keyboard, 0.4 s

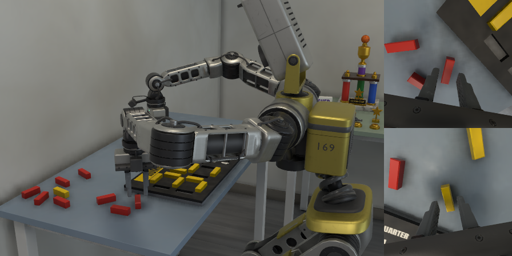R -134 550 1561, 0 100 0, -28 0 96, 33. L -153 550 1113, 0 100 0, 99 0 14, 33. Base. Camera 592, 0 31 95, 100 0 0

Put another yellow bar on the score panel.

R> f17 L> f18
